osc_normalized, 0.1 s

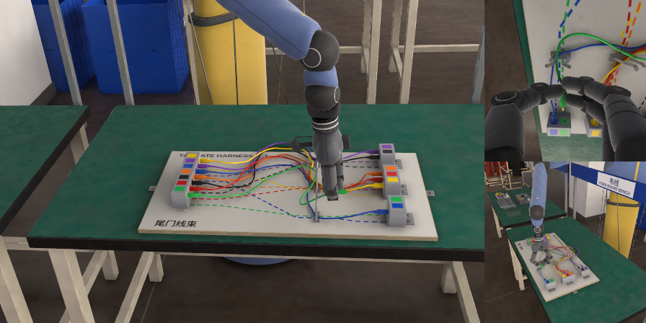R 887 -473 81, 8 8 -99, -68 73 0, 0, tips 0 -14 160, 15 3 161, -15 11 161. Base. Camera 1666 -1317 882, -68 51 -52, 62 78 -6

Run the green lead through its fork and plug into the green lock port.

[0.004, 0.009, -0.053, 0.058, -0.057, 0.001, 1.00, 0.000, 0.013, -0.006, 0.000, -0.010, -0.006, 0.000, -0.009, -0.006, 0.000, 0.000, 0.000]
